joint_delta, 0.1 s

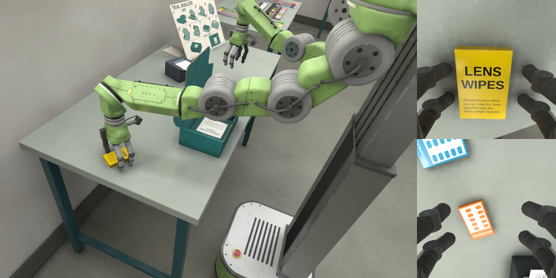R joints 28 -13 85 36 53 -138 -47, 467 -402 941, 0 0 -100, 31 95 0, 75, tips 19 -46 147, 18 45 146, -18 45 147, -18 -45 147. L joints 10 36 27 22 32 -102 -7, 639 295 815, 0 0 -100, -88 48 0, 74, tips 18 45 147, 18 -45 147, -18 -45 147, -18 45 146. Torso joints 728. Base. Camera 191 837 1506, 20 -74 -65, -92 -37 13

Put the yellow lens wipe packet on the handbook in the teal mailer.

R500500500500500500500501t500500500i500500500m500500500 L500500500500500500500490t500495500i500505500m500505500r500495500 B500500500
